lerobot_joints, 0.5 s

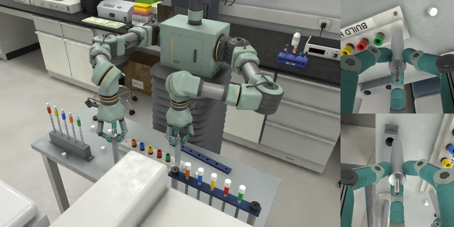R joints 98 1 -92 50 -121 114 35, 614 -3 193, 0 0 -100, -92 40 0, 17, tips 0 -17 146, 15 8 146, -14 8 147. L joints 89 39 -82 110 -129 120 130, 467 175 153, -1 0 -100, -17 99 0, 16, tips 0 16 146, 14 -8 146, -14 -8 146. Torso joints 337. Base. Camera 1181 557 831, -71 -42 -57, -51 86 1
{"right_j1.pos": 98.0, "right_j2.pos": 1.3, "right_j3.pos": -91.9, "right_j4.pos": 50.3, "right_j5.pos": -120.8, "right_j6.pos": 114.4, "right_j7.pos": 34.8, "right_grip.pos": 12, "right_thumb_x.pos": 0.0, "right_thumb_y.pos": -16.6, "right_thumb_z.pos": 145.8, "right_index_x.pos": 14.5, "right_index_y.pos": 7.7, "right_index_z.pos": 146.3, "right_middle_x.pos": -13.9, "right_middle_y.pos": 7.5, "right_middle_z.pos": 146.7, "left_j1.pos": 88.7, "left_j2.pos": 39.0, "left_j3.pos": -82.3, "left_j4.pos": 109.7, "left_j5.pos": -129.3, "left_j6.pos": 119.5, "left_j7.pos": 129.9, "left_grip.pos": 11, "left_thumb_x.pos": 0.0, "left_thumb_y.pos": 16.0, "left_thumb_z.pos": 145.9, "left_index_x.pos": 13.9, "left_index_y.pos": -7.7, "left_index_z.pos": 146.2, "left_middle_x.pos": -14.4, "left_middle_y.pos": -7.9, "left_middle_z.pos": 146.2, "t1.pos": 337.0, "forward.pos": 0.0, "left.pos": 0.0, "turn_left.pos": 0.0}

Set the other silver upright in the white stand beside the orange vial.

{"right_j1.pos": 101.8, "right_j2.pos": 19.8, "right_j3.pos": -89.6, "right_j4.pos": 91.0, "right_j5.pos": -117.6, "right_j6.pos": 115.4, "right_j7.pos": 32.1, "right_grip.pos": 1, "right_thumb_x.pos": 0.0, "right_thumb_y.pos": -5.2, "right_thumb_z.pos": 140.8, "right_index_x.pos": -0.9, "right_index_y.pos": 0.1, "right_index_z.pos": 137.3, "right_middle_x.pos": 3.1, "right_middle_y.pos": -1.5, "right_middle_z.pos": 136.7, "left_j1.pos": 88.8, "left_j2.pos": 39.0, "left_j3.pos": -82.3, "left_j4.pos": 109.7, "left_j5.pos": -129.2, "left_j6.pos": 119.6, "left_j7.pos": 129.8, "left_grip.pos": 1, "left_thumb_x.pos": 0.0, "left_thumb_y.pos": 4.3, "left_thumb_z.pos": 140.0, "left_index_x.pos": -2.0, "left_index_y.pos": 0.6, "left_index_z.pos": 137.2, "left_middle_x.pos": 1.7, "left_middle_y.pos": 0.1, "left_middle_z.pos": 138.0, "t1.pos": 336.0, "forward.pos": 0.0, "left.pos": -0.1, "turn_left.pos": 0.0}
